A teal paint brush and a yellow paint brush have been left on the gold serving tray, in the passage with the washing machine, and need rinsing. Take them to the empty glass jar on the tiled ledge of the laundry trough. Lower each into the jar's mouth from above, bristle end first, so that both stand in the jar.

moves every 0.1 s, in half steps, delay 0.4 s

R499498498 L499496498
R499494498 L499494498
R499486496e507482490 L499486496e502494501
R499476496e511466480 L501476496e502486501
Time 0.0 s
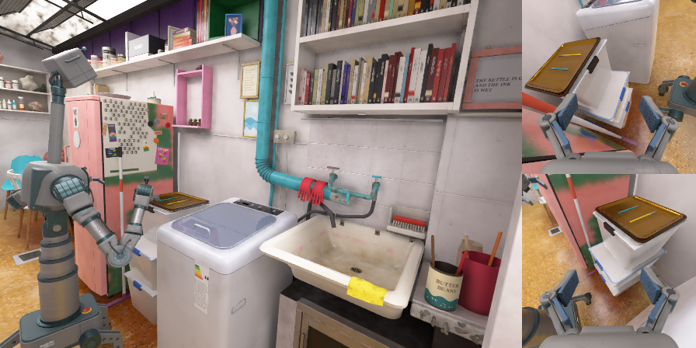C510 R342605606467545583593501536096e353644511 L226610678590543491474536410096e147621618

R499468496502500499500e509458481 L501468496502500499500e502478501
R501462496e508452483 L499462496e501472504
R501454496e511446487 L499454498e502466506
R499448498e514442492 L499446498e500460508
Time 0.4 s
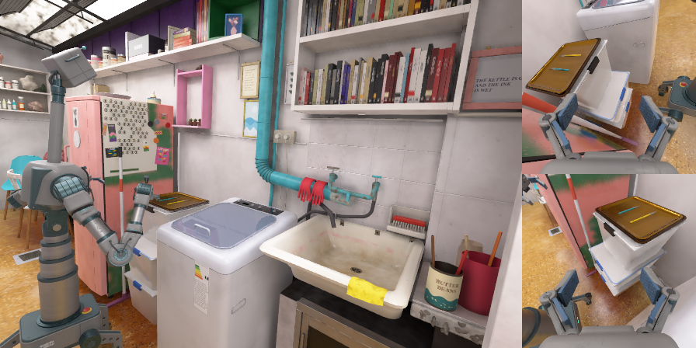C510 R342603606467545583593501536096e355640510 L226608678590543491474536410096e148619618

R499450498e510444493 L499450498e500460506
R501454496e506448492 L499454498e501462504
R501458496e504452493 L501456498e501462504
R499460498e502456493 L501458496e501464502
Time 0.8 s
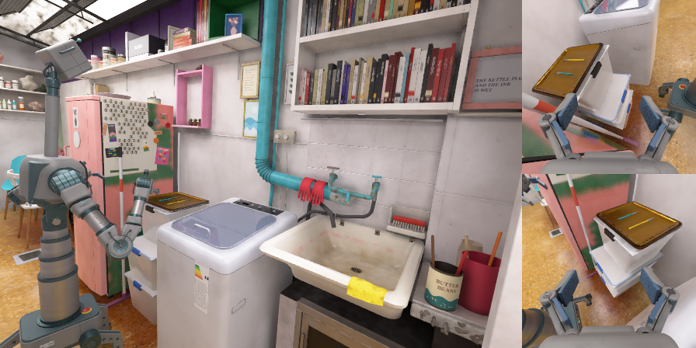C510 R342593606467545583593500536096e357628507 L226598678590543491474536411096e148612619

R499460498e502454493 L499458496e501464502
R501460496e502454493 L499460498e501464502
R501462496e500456494 L501460498e501464502
R499462498e501456496 L501460498e501464502
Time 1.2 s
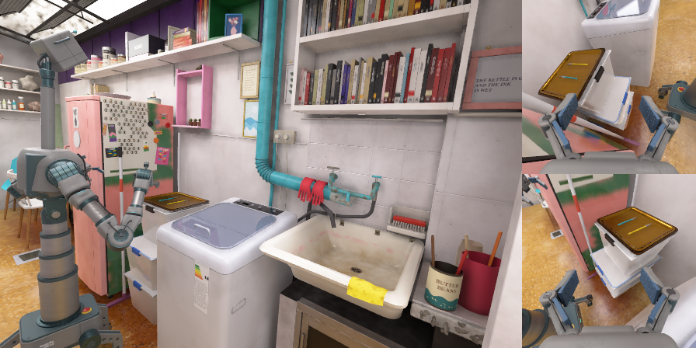C510 R342584606467545583593500536096e358617505 L226589678590543491474536411096e148604620

R499458498e503454497 L499458496e501462502
R501458496e503454495 L499458496e501462502
R501460496e501456496 L499460498e501462502
R499462496e501456496 L499460498e502464501
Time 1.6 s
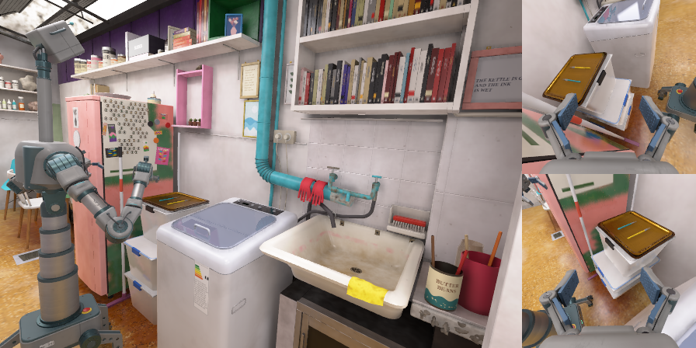C510 R342575606467545583593500536096e359607503 L226580678590543491474536411096e148596620

R499458498e503454497 L501458496e502462501
R501456498e503452497 L501456496e501460502
R501456496e503452497 L499456498e501460504
R499460496e503456495 L499458498e502462501
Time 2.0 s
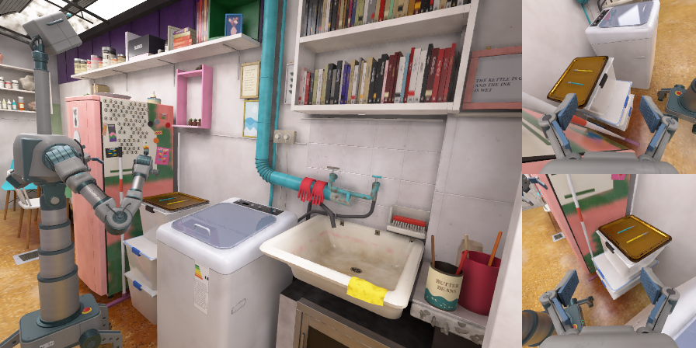C510 R342567606467545583593500536096e359597502 L226572678590543491474536411096e148588620

R499462496e501456496 L501460496e502464501
R501460498e503454497 L501458496e502462501
R501458498e505454496 L501456496e501460502
R499458496e505454496 L499458496e501462502
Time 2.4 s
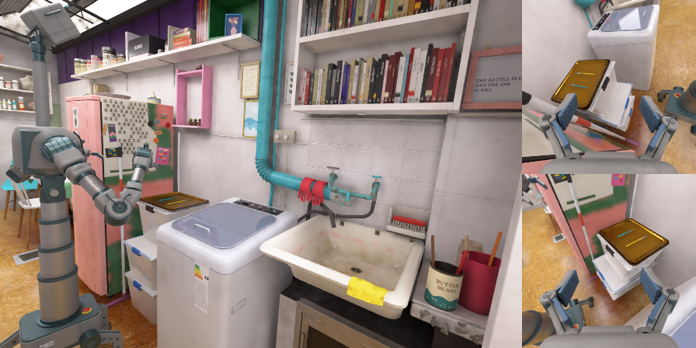C510 R342558606467545583593500536096e360587500 L226563678590543491474536411096e148579620

R499460496e503456497 L499460496e502464501
R499460496e503456495 L499460498e502464501
R501462496e502454493 L501462498e502464501
R501468496e502456491 L501466496e504466499
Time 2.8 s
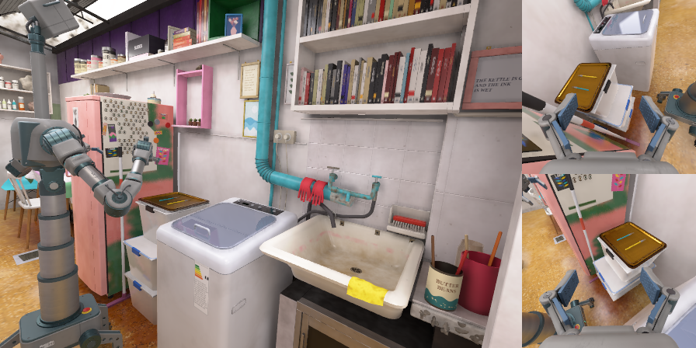C510 R342549606468545583593500536096e361577499 L226554678590543491474536411096e148571620

R501478496e500464492 L499474496e503474497
R499486496e502478493 L499486496e502486499
Re504490499 L499494496498500501500e502496501
hold
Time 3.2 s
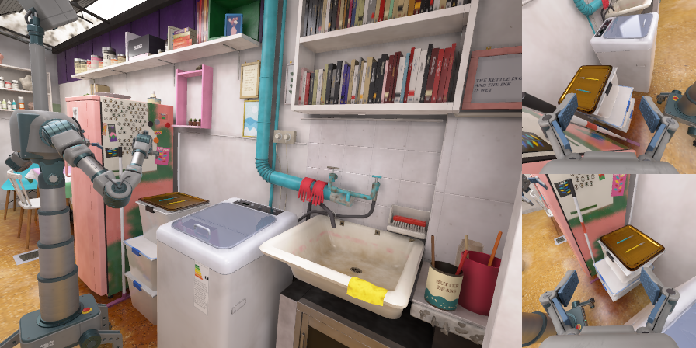C510 R342542606468545583593500536096e361567497 L226547678590543491474536411096e149563620

hold
R501504498499494496495 L498504478501504498495
R501510498497490488490 L494514456502510493490
R504518499495484481500 L490524428505516488500
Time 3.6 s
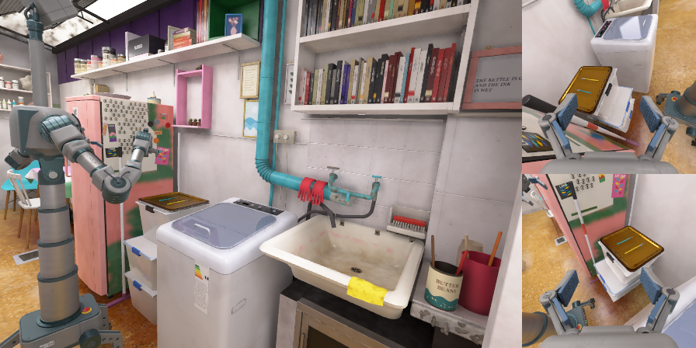C510 R342541606467545583593500536096e361564496 L226546678590543491474535410096e149561620

R504526501493478475495 L490534407508520485494
R506534500492474473500 L499542394515522481500
R508536500492474471495 L509544392523522477495
R511536501494474471500 L526548401530520475500
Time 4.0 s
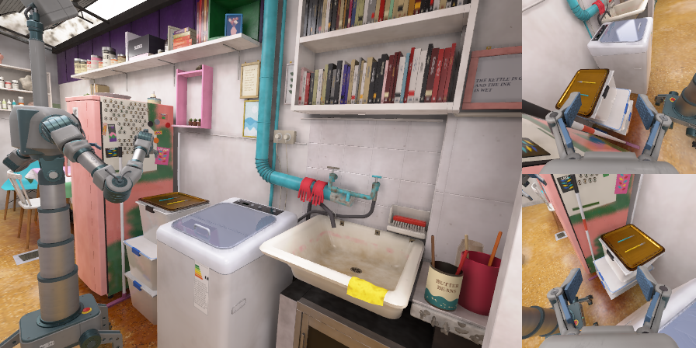C510 R343543607465549580590494543086e363563497 L225549669591539485469539413086e151566612

R513536501494472471495 L543550417537516475495
R515536502492472471500 L562554447544510479500
R515536502491472469495 L574556477549502484495e590544450
R516538504493472469500 L585558505551498490500e590542472
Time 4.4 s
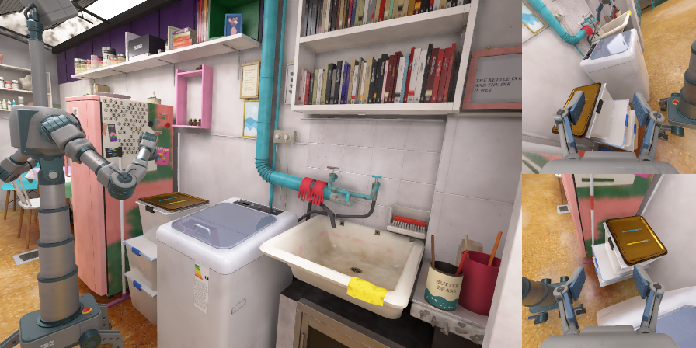C510 R344552607462562569576478561077e366560501 L227560647594526477466558426076e160577588

R516538504494474471494 L590562524551496498495e583536491
R518538505494474471500 L592562538549494505500
R519536507494472471495 L590560547548494509494
R521536507494472471500 L587558550547496514500
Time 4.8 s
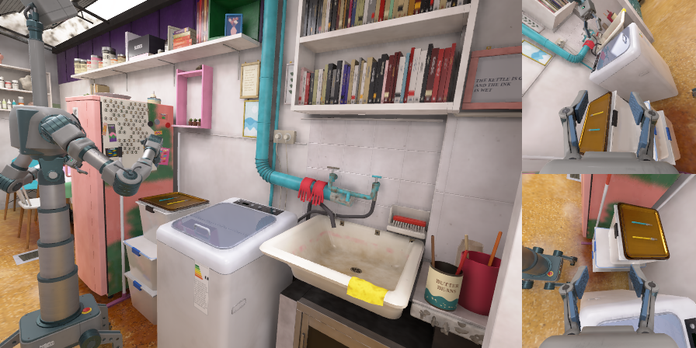C510 R348561608464574557555467577067e368558506 L244572642596521483474584453067e179586576

R521536507494472471495 L588558552547498518495e553520535
R521536509496474470500 L588556554546500522500e553518541
R524538510495474468495 L590554553546502524495e550516544
R526536511493472469500 L591552551547504526500e548512551
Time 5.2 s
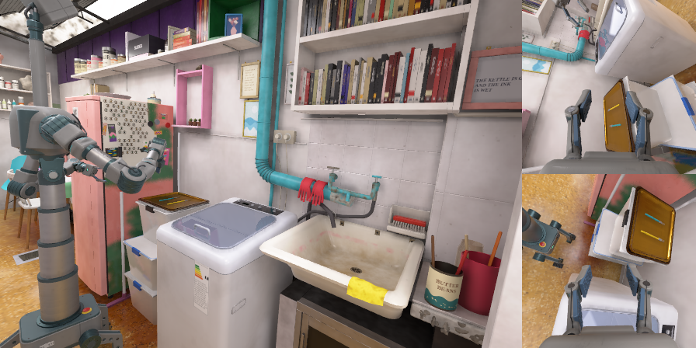C510 R353570610470583546529462588057e370556511 L264586651595529495470594486057e194592579

R527534513494472471495 L593550549548508530495e549510555
R527534515496474470500 L595546548549510532500e552506560
R527534515493474469500 L596540546549512534500e557502563
R528532517493474469500 L596534539548516536500e563498567
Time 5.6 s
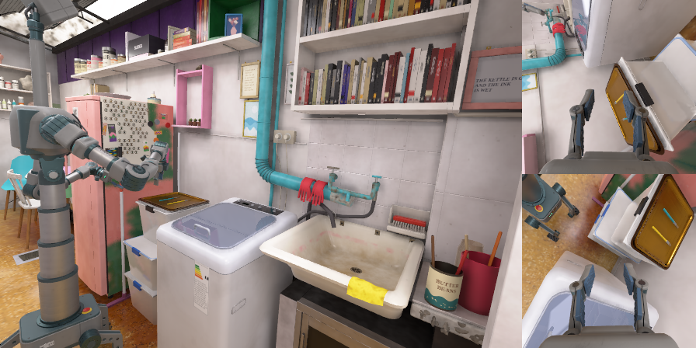C510 R359579612481591537500462593048e370555516 L285598663589544506455587519048e205596589

R528530519493474469500 L595530535544518539500e569492568
R531530520493474469500 L597526528541518542500
R531528520493476469500 L601520519538520545500
R529526521493476469500 L604514506529520550500
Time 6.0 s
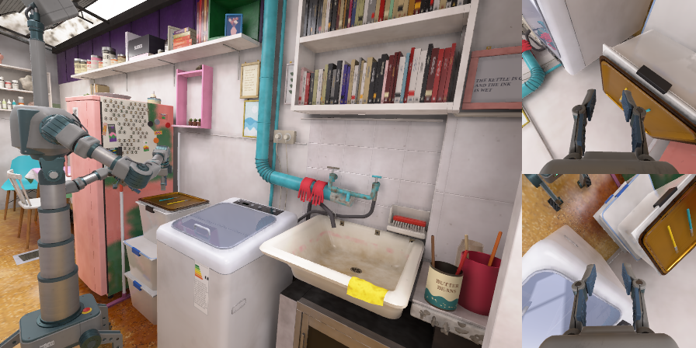C510 R365587616496595530473470591043e371553522 L307608673577561516440561552043e217596603

R529524521493476469500 L602506492519516553500
R524518520492478473500 L584494474509510547500
R519514515493484477500 L561484464501504539500
R512506511495490483500 L536482465496502528500
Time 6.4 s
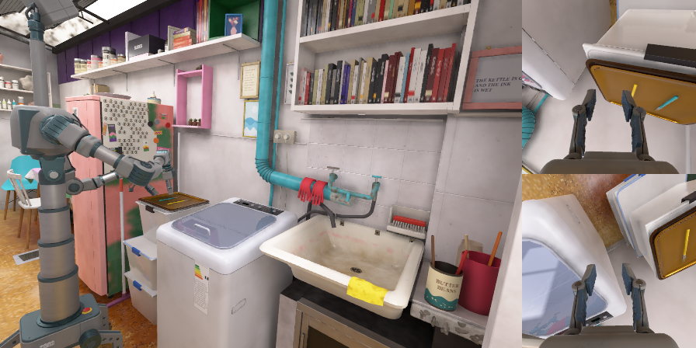C510 R373594621513596525450485585043e371552528 L330614677556579524436523573043e236591617

R504502505497492490500 L519486472495500518500
R499498502 L506492486
R498496501501500498500 L499494496499500502500
hold
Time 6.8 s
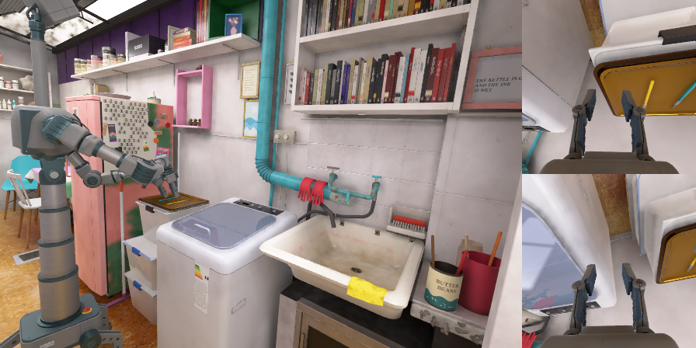C510 R378598625526594522438499578043e370551533 L345613671532592524436502577043e257581623

hold
hold
hold
R496496499 L496496501
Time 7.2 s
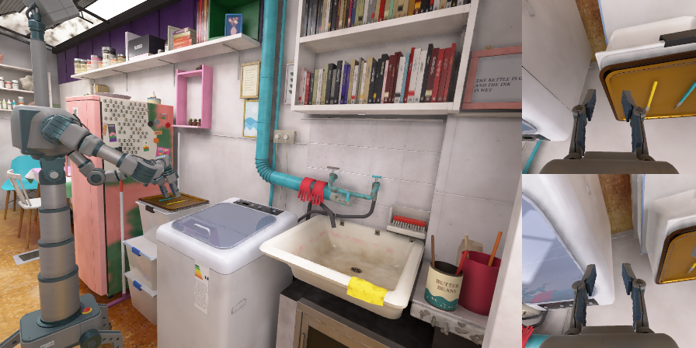C510 R378599625528593523436500577043e370551533 L346612669528593523436500577043e260579623

R494494500 L494494502
R494494500
hold
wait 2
B505504505
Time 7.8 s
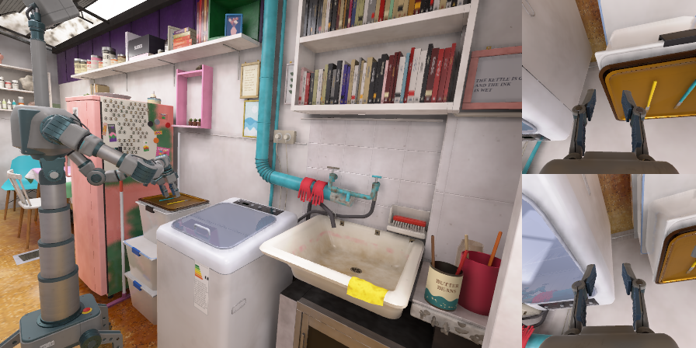C510 R378598625528593523436500577043e370551533 L346611669528593523436500577043e259579623

B514513516
B525524528
L494504514 B534533538
B539538543
B540539545
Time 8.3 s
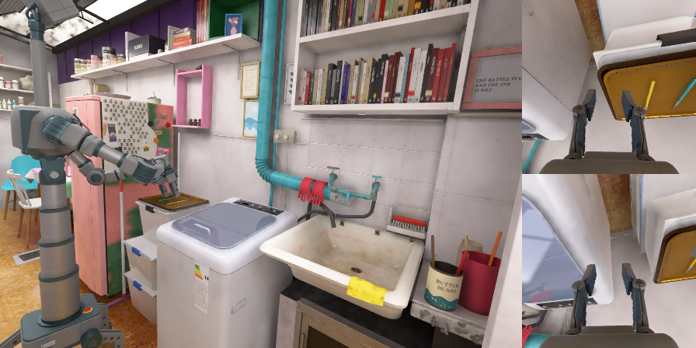C510 R377598630527593524435499576043e371551540 L344611673527593524434499575043e258579627

B537536543
B531528535
B521518524
B510508512
